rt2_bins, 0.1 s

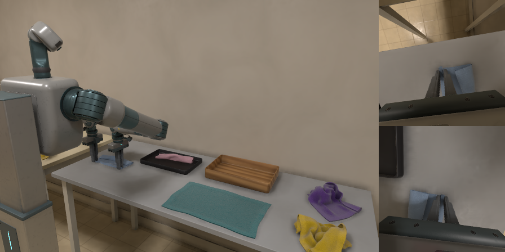R 515 60 813, 0 0 -100, -100 5 0, 13. L 520 281 813, 0 0 -100, 100 -3 0, 12. Base. Camera -642 -1046 1532, 85 45 -28, 47 -88 1

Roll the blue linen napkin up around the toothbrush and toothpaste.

0 129 128 128 129 127 128 237 129 128 128 127 127 128 239 128 128 128
